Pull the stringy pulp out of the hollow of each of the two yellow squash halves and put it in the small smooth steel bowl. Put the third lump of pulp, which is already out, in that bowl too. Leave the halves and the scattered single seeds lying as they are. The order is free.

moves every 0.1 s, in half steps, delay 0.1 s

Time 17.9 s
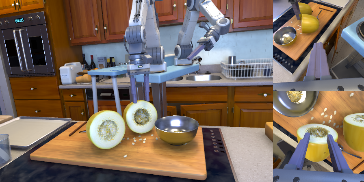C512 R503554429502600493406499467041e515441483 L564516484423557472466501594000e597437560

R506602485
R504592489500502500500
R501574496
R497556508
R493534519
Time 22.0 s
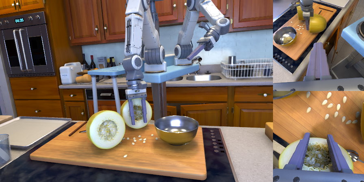C512 R499577438504599486405499469041e508448476 L564516485423557472466501594000e597437560

R508510473518500504500
R506510477519500507500
R504514482521500508500
R504520484523500508500
R503524486523500508500
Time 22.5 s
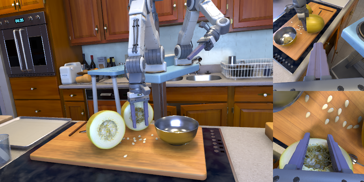C512 R500578434500600500405500470041e511453470 L564516484423557472466501594000e597437560

R502528488524500509500
R503530491526500510500
R503532492530500511500
R503534492532500512500
R501532496524500509500
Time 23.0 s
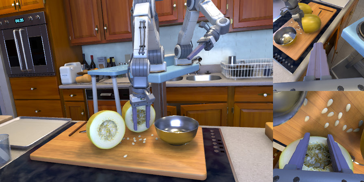C512 R501580431494598518405500470041e514460463 L564516485423557472466501594000e597437560

R499528502
hold
R497524508
hold
hold
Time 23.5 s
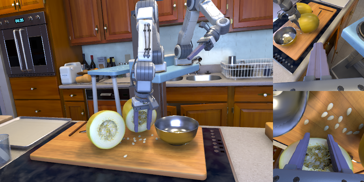C512 R501580430491596526405500470041e515463460 L564516485423557472466501594000e597437560

R498524510502500501500
R495522519511500504500
R492518529521500508500
R491518531524500509500
R492518529523500508500
R492518529523500508500
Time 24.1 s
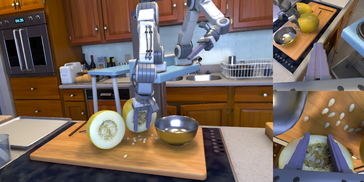C512 R501581433488592537405500470041e516467458 L564516484423557472466501594000e597437560

R491510520519500507500
R491504518519500507500
R491510518517500506500
R492512516513500505500
R493514512
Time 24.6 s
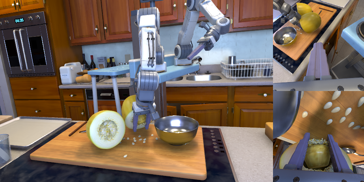C512 R499583437485587548405500470041e516472455 L564516484423557472466501594000e597437560

hold
hold
hold
R500502500499500502527
hold
